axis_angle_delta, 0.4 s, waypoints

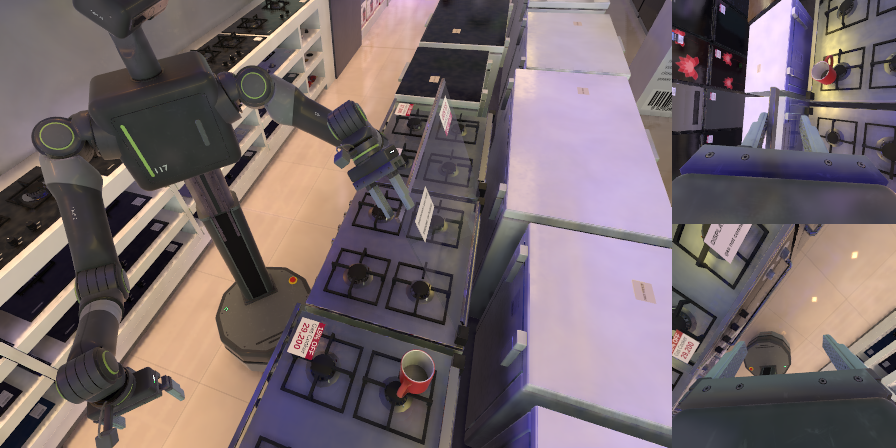R 639 -236 198, 0 0 -100, 0 -100 0, 110. L 572 385 417, 72 18 -67, -51 -51 -69, 45. Camera 998 91 953, -63 22 -75, 42 90 -8

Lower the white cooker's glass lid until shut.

right position: 0.1 0.0 0.0; rotation: -0.98 -0.14 -0.16 0.1
left position: -5.7 -6.1 -6.7; rotation: -0.89 0.21 -0.41 4.8; gripper: 4.3
